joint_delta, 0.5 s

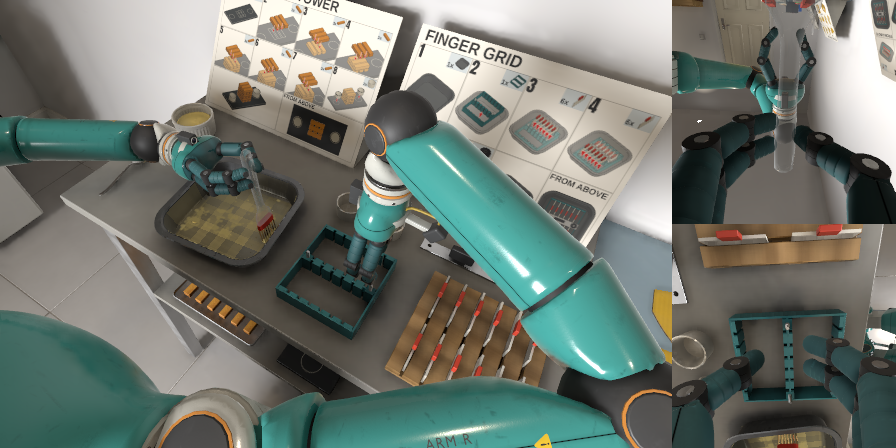R joints 128 101 -73 123 115 -98 -113, 400 -304 113, 0 1 -100, -97 24 0, 33, tips 0 -26 146, 12 24 147, -12 24 147. L joints 100 57 -70 102 16 41 -22, 455 -89 167, -26 -94 20, 97 -26 3, 12, tips 0 16 145, 12 -13 145, -12 -13 146. Torso joints 339. Camera 68 -328 594, 61 15 -78, 29 -96 4

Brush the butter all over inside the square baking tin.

R499500499501499502500501t500500500i500500500m500500500 L488572499638516427480488t500472485i500520491m500525488 T501
